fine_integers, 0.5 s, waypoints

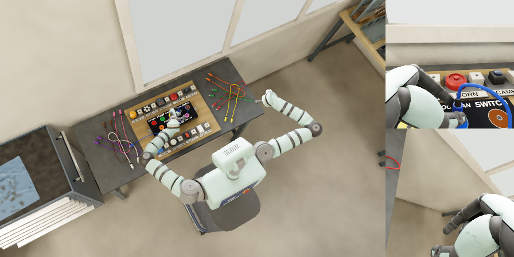R 358 -501 1061, -17 -19 -97, 77 -64 0, 11, tips 13 23 104, 13 55 105, 5 37 63. L 602 7 900, 18 -70 -69, -97 -23 -1, 1, tips 13 -30 104, 13 -50 107, 5 -38 53. Base. Camera -54 407 2694, 26 -22 -94, -47 -88 7
35787,-50094,106055,27334,12732,-3584,1065,1281,2286,10420,1261,5549,10535,519,3672,6285,60208,704,89960,19693,-15591,8561,148,1342,-2953,10409,1297,-4956,10657,513,-3766,5252,0,0,0

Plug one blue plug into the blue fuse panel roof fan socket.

35847,-49994,106119,27327,12727,-3586,1050,1272,2250,10425,1292,5576,10577,513,3674,6308,60190,747,89656,19762,-15572,8427,0,1378,-4505,9858,1608,-3144,9902,510,-3771,5248,-63,-30,-1
